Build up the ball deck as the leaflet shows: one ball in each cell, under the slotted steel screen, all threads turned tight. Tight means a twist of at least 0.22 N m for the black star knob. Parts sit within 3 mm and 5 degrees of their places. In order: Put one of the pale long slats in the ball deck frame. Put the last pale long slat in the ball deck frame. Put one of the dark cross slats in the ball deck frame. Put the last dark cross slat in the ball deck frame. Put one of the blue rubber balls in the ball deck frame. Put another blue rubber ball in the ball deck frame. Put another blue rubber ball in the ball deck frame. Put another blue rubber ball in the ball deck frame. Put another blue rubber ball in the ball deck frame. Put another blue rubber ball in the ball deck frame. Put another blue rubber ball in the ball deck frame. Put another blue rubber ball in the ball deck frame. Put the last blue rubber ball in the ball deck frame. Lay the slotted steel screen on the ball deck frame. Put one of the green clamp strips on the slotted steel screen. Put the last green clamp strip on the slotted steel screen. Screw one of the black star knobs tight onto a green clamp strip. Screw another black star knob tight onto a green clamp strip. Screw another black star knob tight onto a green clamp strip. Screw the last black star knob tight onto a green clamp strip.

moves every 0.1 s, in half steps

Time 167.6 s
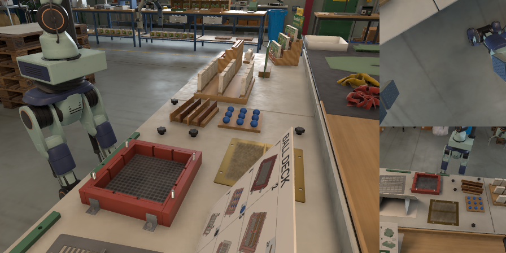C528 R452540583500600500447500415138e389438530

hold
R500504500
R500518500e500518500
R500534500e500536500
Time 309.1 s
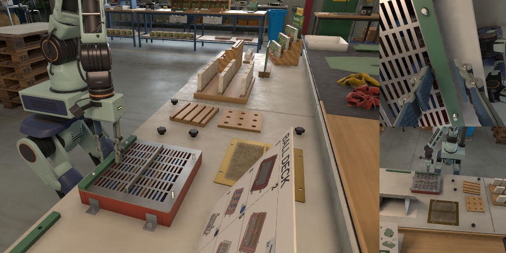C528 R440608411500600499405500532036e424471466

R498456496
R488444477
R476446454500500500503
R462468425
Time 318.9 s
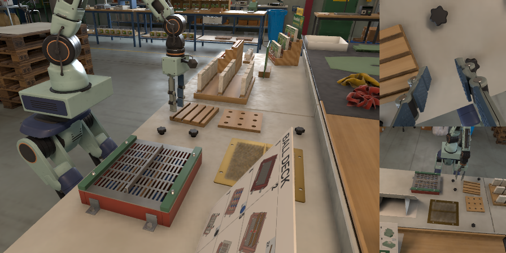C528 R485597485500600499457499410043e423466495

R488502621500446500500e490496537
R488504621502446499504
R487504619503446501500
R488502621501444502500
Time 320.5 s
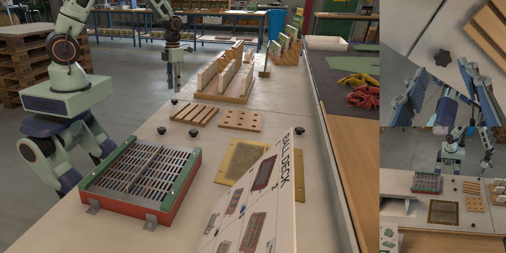C528 R480603548500600500553499415050e427471514

R502540499
R502552499
R502554499
R500548500
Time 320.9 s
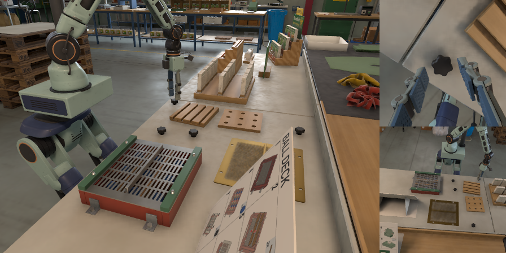C528 R480613548500600499553499415050e433476517

R500538500
R500522500
hold
hold
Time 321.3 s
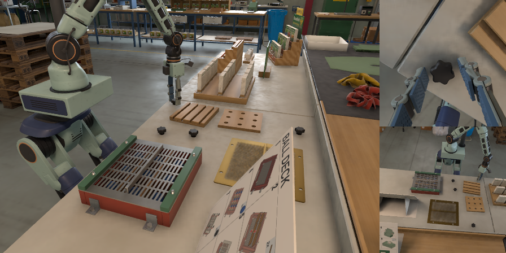C528 R480618548500600499553499415050e436479519

R500500500500500500460
R500500500500500500460
R500500500500500500460
R500500500500500500462
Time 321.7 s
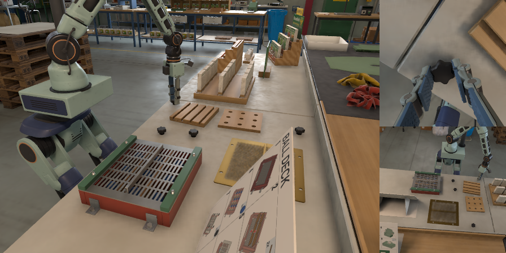C528 R480618548500600499553499415031e436479519

hold
hold
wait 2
R500476500
R500450500
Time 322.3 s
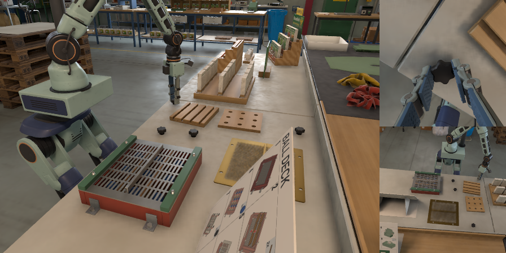C528 R480616548500600499553499415031e435478519

R500428500
R498418496500498500500
R494416474500490500500
R485430445500482500500
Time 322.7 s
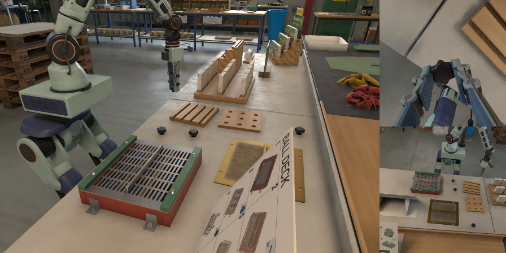C528 R479600546501600500556499417031e425470512

R476458413498470501500
R467484391498460501500
R464498381499456503500
R462500378499456503500
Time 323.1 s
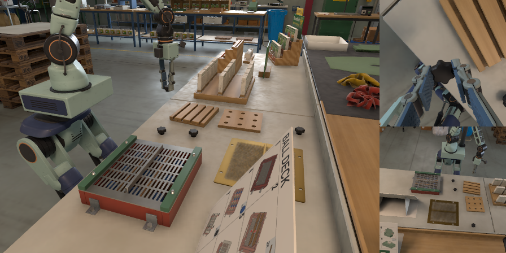C528 R473594524501600500576499435031e415463500

R463500380498456501500
R464500381497456499500
R463500380496456502500
R466500380496458502500
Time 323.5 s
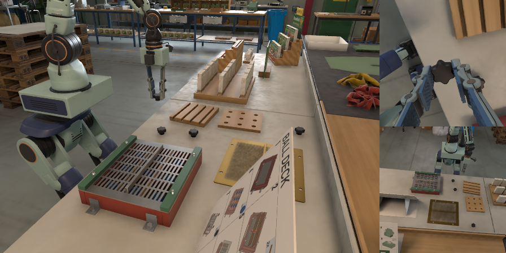C528 R464594498501600500593499464031e405460491

R467500382498458501500
R465500379498456501500
R464500381497456499500
R463500380496456500500
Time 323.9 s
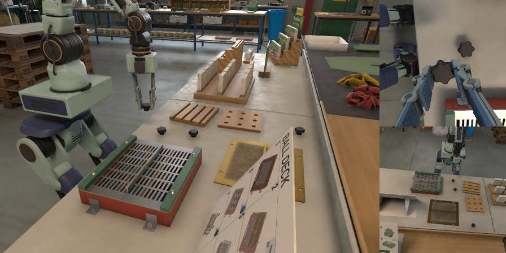C528 R456594472501600501600499495031e399459487

R464498381496456502500
R466500380496456502500
R467500382498458501500
R471502394498462501500
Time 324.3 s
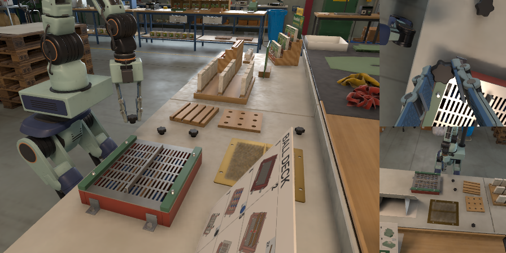C528 R448594447501600501596499527031e400459481

R480514425498472501500e526510476
R488526454496484500500e530510480
R497520481496492500500e520506490
hold
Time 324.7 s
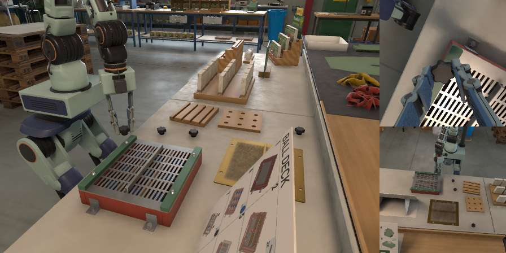C528 R445598436501600500591499541031e405461476

hold
hold
R504504491
R507508483
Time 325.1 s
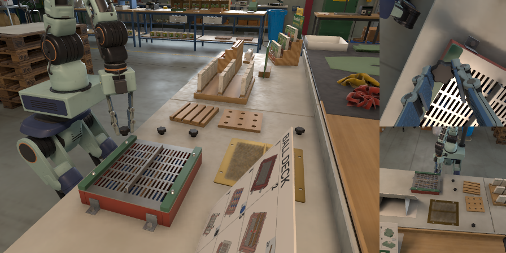C528 R445598435501600499591499541031e405461476

R509510478
R507510478
R504514491500500500500
R501516502
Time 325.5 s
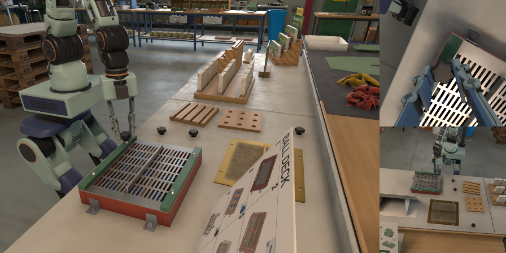C528 R447601431501600500591499541031e409463473

R500514504
R499510503
hold
hold
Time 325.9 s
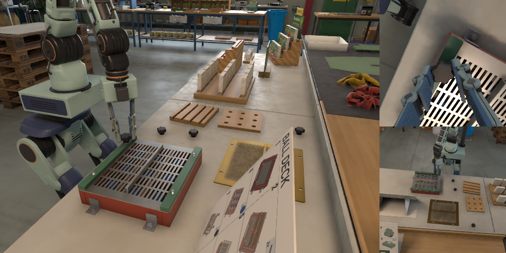C528 R447602431501600499591499541031e410463472

R501508502502550499500
R502508499502598499500
R502508499500616500500
R503508501502620499500
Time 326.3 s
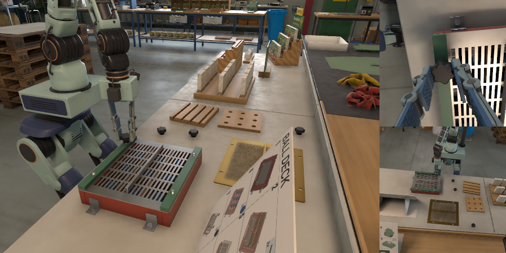C528 R447602431501600499597499474031e412463474

R501508502502618499500
R499508503502620499500
R498508501502620499500
R496508500502620499500e524506517
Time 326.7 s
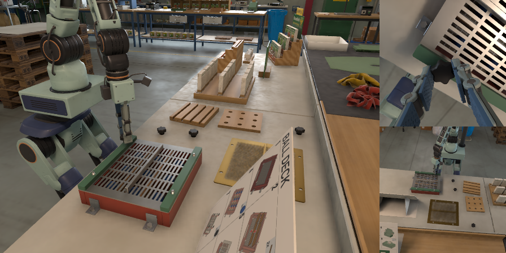C528 R447602431501600500540499409031e415464477

R496508500500618500500
R496508497500618500500
R496508497500618500500
R498508496500620500500
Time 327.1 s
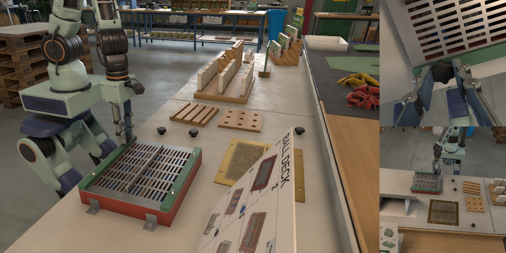C528 R447602431501600500455500411031e419465481

R497508499500620500500e534514523
R497508499500618500500e536516527
R497508499500620500500e536516527
R497508499500622500500e537520528
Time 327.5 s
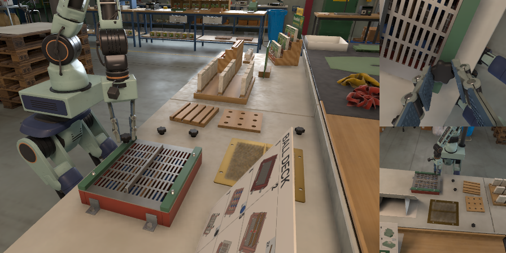C528 R447602431501600500402501479031e426467487

R497506499500618500500e538522530
R497504499500620500500
R497504499500618500500
R497504499500620500500e548532536
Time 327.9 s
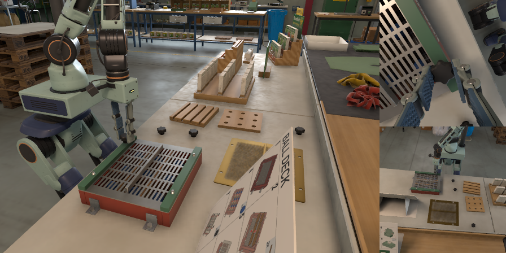C528 R447602431501600500422501563031e433472494

R496504500500618500500
R496504500500614500500
R497504499500598500500
R497504499500572500519
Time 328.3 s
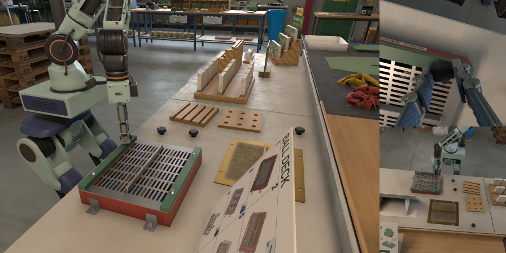C528 R447602431501600500488500599031e442479501

R497504499500542500500
R497502499
hold
R500500500498492501500e502502504
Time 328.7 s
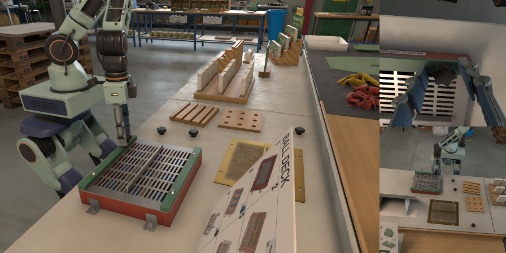C528 R446603431501600500499500600050e444481502

R500500500500452500500e487488493
R501500502500408500500
R502500499500388500500
R502500499500384500500
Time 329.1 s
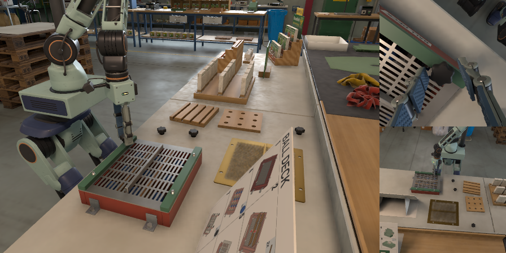C528 R447603431501600500436501577050e438476498

R502498499500384500500
R500498500500384500500
R500500500500384500500e466478468
R500500500500386500500
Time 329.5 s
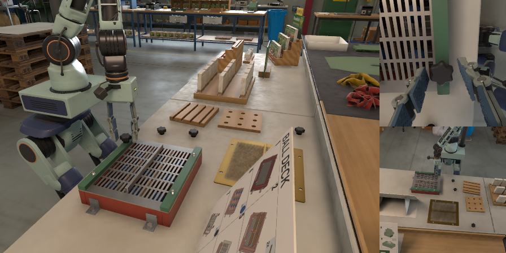C528 R447603431501600500400501500050e429469490

R500500500500384500500
R500500500500382500500
R502500499500386500500
R501500502500384500500e480492479
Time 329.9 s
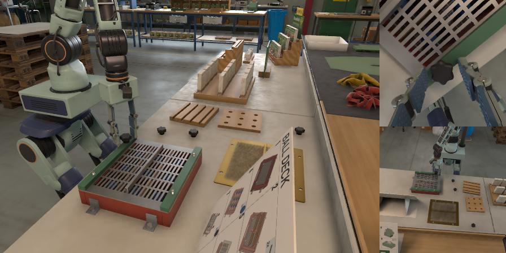C528 R447603431501600500436501423050e422466483

R500500500500386500500
R500500500500384500500
R500500500500384500500
R500500500500384500500
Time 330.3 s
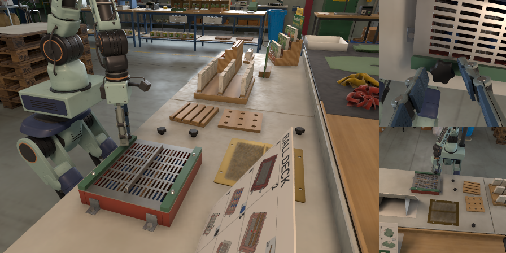C528 R447603431501600500520500402050e418464478

R500500500500386500500
R502500499500386500500
R500500500500382500500e488498490
R500500500500384500500
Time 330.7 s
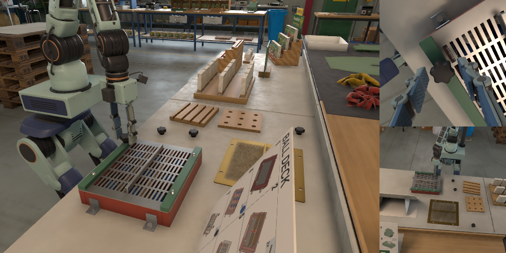C528 R447603431501600500588500452050e414464475

R501500502500384500500
R500500500499384498500
R500500500499384498500
R500500500500390500500
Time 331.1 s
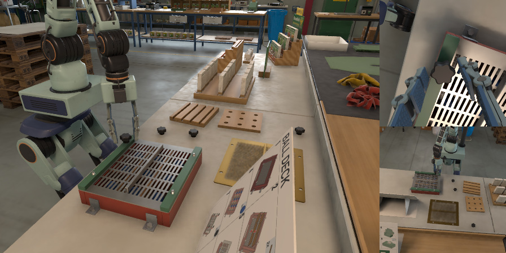C528 R447603431501600500593499537050e411463472

R500500500500432500500
hold
R501500502500498500500
R500500500
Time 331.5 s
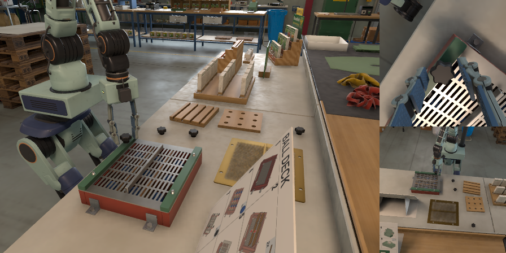C528 R447603431501600500584499554050e410463471

R500500500500500500460
R500500500500500500460
R500500500500500500460
R500500500500502500460
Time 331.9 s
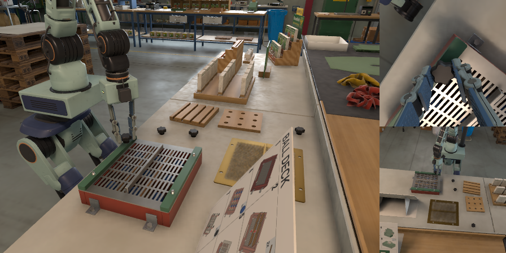C528 R447603431501600500584499554032e410463471

R500500500500502500468
hold
R500500500500508500500
R500500500500548500500
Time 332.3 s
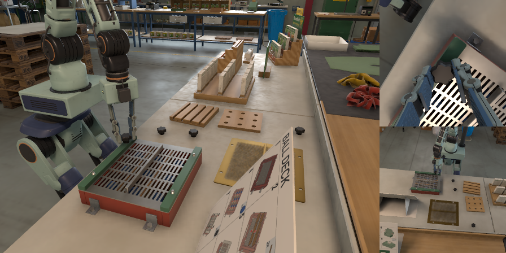C528 R447603431501600500588499547031e410463471

R500500500500594500500
R500500500500614500500
R500500500500618500500e519502520
R500500500500618500500
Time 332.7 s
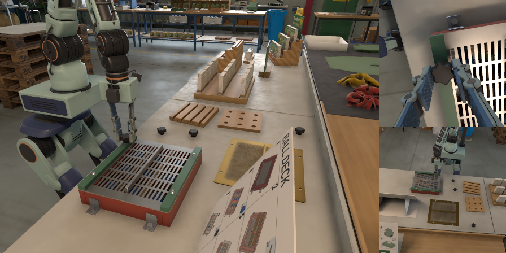C528 R447603431501600500594499466031e413464474

R498500501500618500500
R498500501500618500500
R498500501500620500500
R498500501500618500500
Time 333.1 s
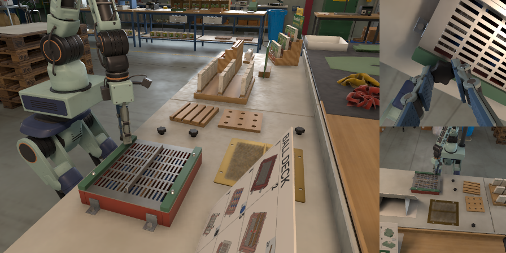C528 R447603431501600500532499405031e416464477

R498500501500618500500
R498500501500616500500e524506521
R498500501500618500500
R498500501500618500500
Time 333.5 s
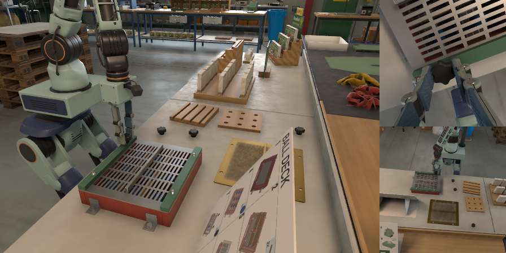C528 R447603431501600499447500415031e421465481

R497500499502618499500
R497500499502618499500e530514527
R497500499500618500500
R496500502500618500500
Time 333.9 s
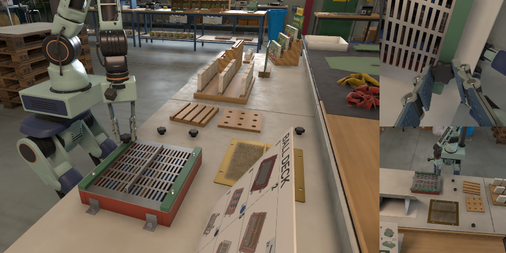C528 R447603431501600500401501489031e427468487

R496500500500618500500
R496500500500618500500
R496500500498618501500e545530540
R496500500499616503500
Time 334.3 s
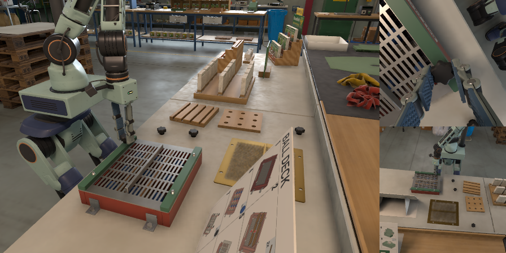C528 R447603431501600500429501570031e434472494

R496500500501616502500
R496500500500596500500
R496500500499572503519
R496500500499540503500
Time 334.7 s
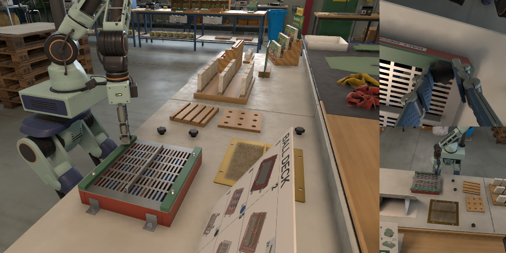C528 R447603431501600500485500599034e442479501

hold
R500500500500502500500
hold
R500500500
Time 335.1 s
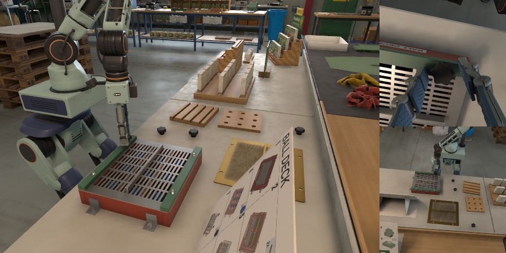C528 R447603431501600500487500599050e443479501

R498500501500492500500
R500500500500450500500e486488487
R500500500500408500500
R500500500500386500500
